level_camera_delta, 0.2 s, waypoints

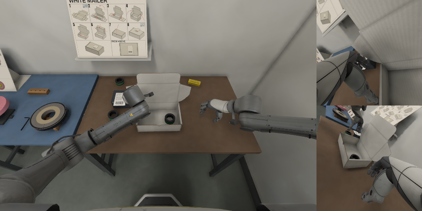R 277 640 429, -6 100 6, -70 -9 71, 59, tips 12 13 134, 24 88 135, 6 89 135, -12 89 131. L -145 650 505, 1 100 -1, 52 -1 -86, 97, tips 9 6 134, 25 -107 136, 7 -108 136, -11 -108 131. Base. Head 0 52. Camera 780, 0 78 62, 100 0 0

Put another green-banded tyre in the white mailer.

R500500500500500500501t500500500i500500500m500500500r500500500 L429510507500472502501t500500500m500500500r500500500 B500500500 E500500
